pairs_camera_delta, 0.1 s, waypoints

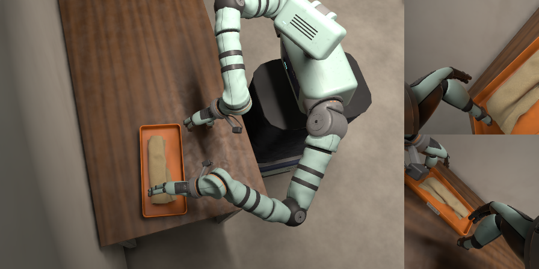R -9 -23 1161, -9 34 93, -99 6 -12, 46, tips 12 10 105, 18 68 106, 3 69 105. L -120 186 1136, -45 34 83, 89 6 45, 81, tips 13 10 103, 18 -89 104, 3 -90 105. Base. Camera 1234, 9 -34 -93

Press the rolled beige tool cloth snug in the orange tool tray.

R: position x=+1 y=+0 z=+0 rotation rx=-0.3 ry=-0.1 rz=+0.1 thumb thumb_x=+0 thumb_y=+0 thumb_z=+0 index index_x=+0 index_y=+0 index_z=+0 middle middle_x=+0 middle_y=+0 middle_z=+1 | L: position x=+63 y=-3 z=-29 rotation rx=+0.4 ry=+3.0 rz=-1.0 thumb thumb_x=+0 thumb_y=+0 thumb_z=+0 index index_x=+0 index_y=+0 index_z=+0 middle middle_x=+0 middle_y=+0 middle_z=+0 | base forward=+0 left=+0 turn_left=+0.0
